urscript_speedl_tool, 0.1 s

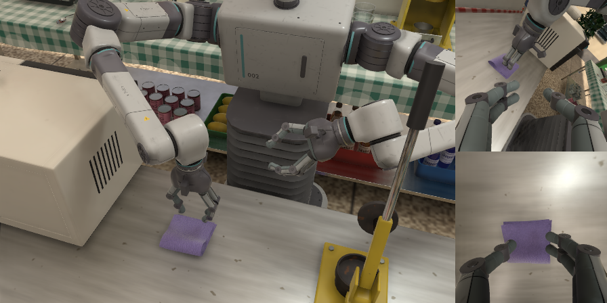R -78 756 649, 1 100 0, 96 -1 -28, 46, tips 0 -32 145, 12 31 146, -12 31 146. L 110 611 691, -83 54 16, -15 -48 86, 38, tips 0 28 145, 12 -27 146, -12 -27 146. Camera 1602, 0 66 75, 100 0 0

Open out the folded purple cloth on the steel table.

speedl(in_tool([0.000, 0.000, 0.000, 0.00, 0.00, 0.00]), a=5) # right
rq_move(160) # right
set_thumb([0.000, 0.000, 0.000]) # right
set_index([0.000, 0.000, 0.000]) # right
set_middle([0.000, 0.000, 0.000]) # right
speedl(in_tool([0.000, 0.000, 0.000, 0.00, 0.00, 0.00]), a=5) # left
rq_move(178) # left
set_thumb([0.000, 0.000, 0.000]) # left
set_index([0.000, 0.000, 0.000]) # left
set_middle([0.000, 0.000, 0.000]) # left
